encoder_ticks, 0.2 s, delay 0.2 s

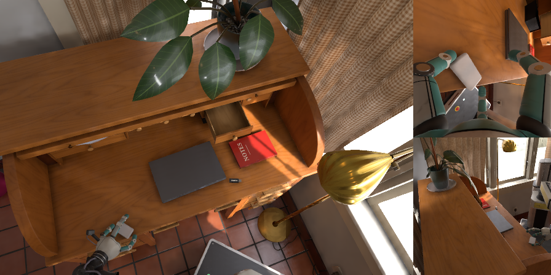R joints -15 78 78 -54 -100 157, 634 -51 43, 3 -82 -57, -86 -32 41, 103, tips 0 -60 147, 52 30 147, -51 30 146. Torso joints 476. Camera 327 -16 1254, 13 -41 -90, -90 -43 6
1882,78,78,1430,907,3838,103,0,-60,147,52,30,147,-51,30,146,476

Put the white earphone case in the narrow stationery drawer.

1890,78,78,1452,915,3835,103,0,-59,147,52,30,147,-51,29,146,476
